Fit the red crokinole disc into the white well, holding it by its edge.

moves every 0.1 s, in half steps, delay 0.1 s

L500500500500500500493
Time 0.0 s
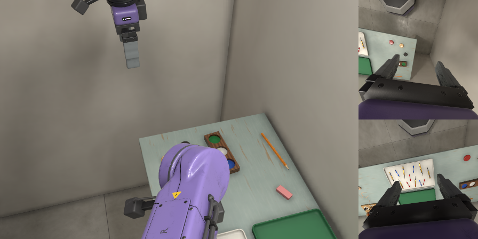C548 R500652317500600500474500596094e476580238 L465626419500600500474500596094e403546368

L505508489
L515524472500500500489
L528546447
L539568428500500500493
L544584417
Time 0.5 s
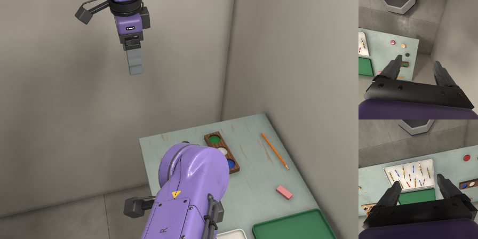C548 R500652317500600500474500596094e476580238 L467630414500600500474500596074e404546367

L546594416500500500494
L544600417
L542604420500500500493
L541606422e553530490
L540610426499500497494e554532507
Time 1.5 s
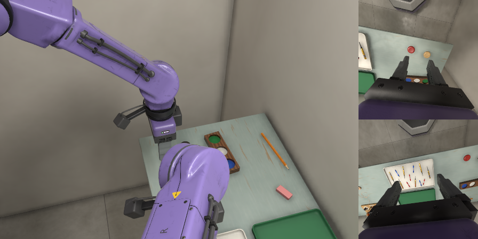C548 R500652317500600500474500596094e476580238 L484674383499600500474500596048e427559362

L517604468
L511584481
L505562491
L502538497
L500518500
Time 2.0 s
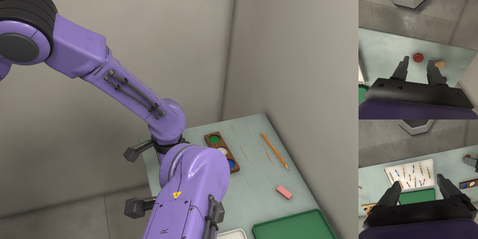C548 R500652317500600500474500596094e476580238 L487693378500600500474500596048e438571363

hold
hold
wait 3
L500508500
L502516501500500500497
L502522501
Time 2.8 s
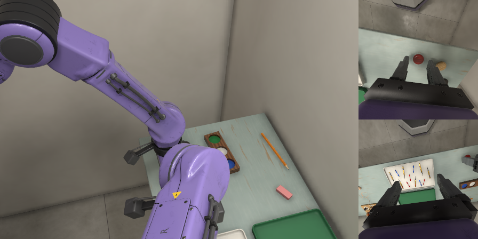C548 R500652317500600500474500596094e476580238 L487695378500600500474500596047e439572363

L501524503500500500496
L499520502
L500514500
L500508500
hold
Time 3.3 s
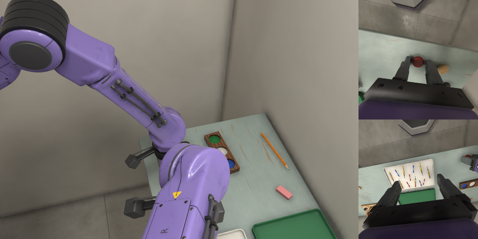C548 R500652317500600500474500596094e476580238 L487699378500600500474500596041e441575364

hold
L500500500500500500497
hold
L500500500500500500491
hold
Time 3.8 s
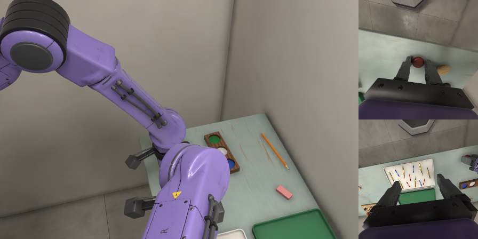C548 R500652317500600500474500596094e476580238 L487699378500600500474500596031e441575364

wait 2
L507480504
L519458511
L545440530
L571438545
L594450562
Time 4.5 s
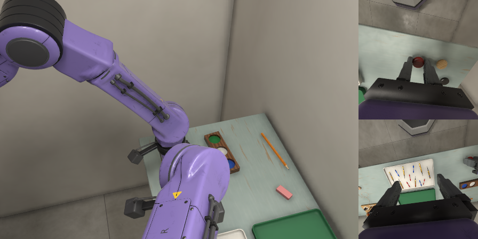C548 R500652317500600500474500596094e476580238 L490694380500600500474500596031e440573364

L604464568
L606482572
L606492569
L595502563
L581508552
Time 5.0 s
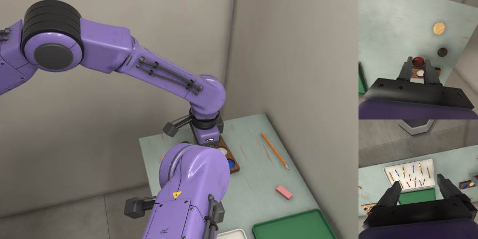C548 R500653317500600500474500596094e476580238 L510687393499600500474500596031e445583373

L559514538
L541516525
L522512514
hold
hold
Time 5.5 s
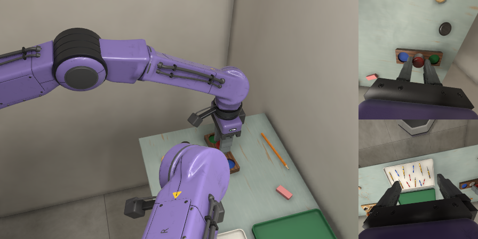C548 R500653317500600500474500596094e476580238 L523689401499600500474500596031e449600379

hold
hold
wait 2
L500508500
L499518502
L499526502
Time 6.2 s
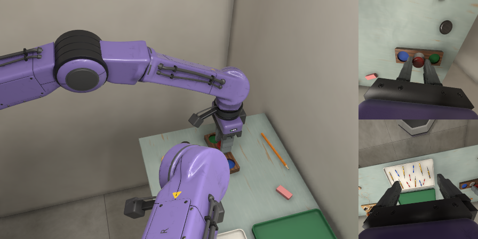C548 R500652317500600500474500596094e476580238 L523690401500600500474500596031e449600379

L499526502
L499522502
L500518500
L500514500
L500510500
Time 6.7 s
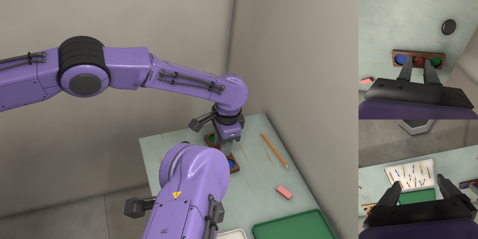C548 R500652317500600500474500596094e476580238 L523695402500600500474500596031e450604380

hold
L500502500
hold
hold
L500500500500500500506
hold
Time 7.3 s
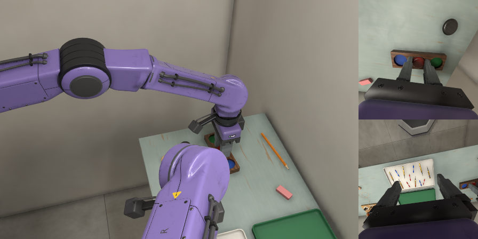C548 R500652317500600500474500596094e476580238 L523696402500600500474500596031e450605380

hold
hold
L500490500498498499517
L500474500
L500448500500500500516
